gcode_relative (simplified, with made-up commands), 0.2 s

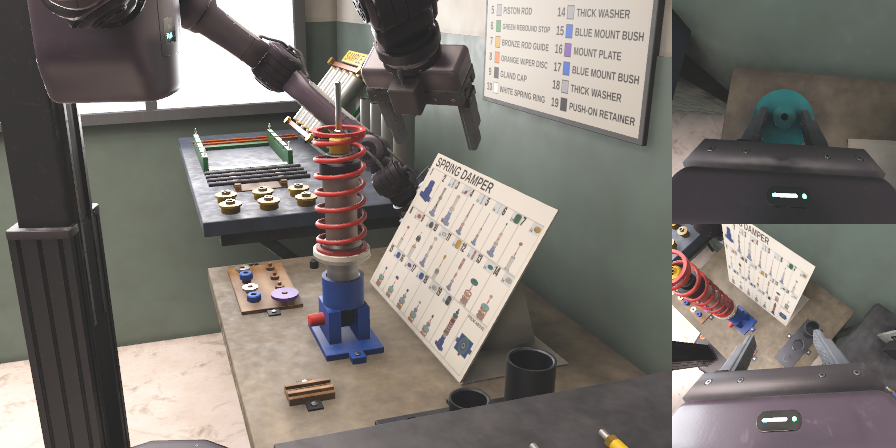R 529 -399 412, 29 52 -80, 87 -49 0, 83. L 650 274 28, 60 16 -79, 26 -97 0, 47. Base. Camera 409 -1225 575, 0 95 -31, 100 -1 -3

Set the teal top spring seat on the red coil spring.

T2 G91 G1 X0.0 Y0.0 Z0.0 A0.0 B0.0 C0.0 S19.3
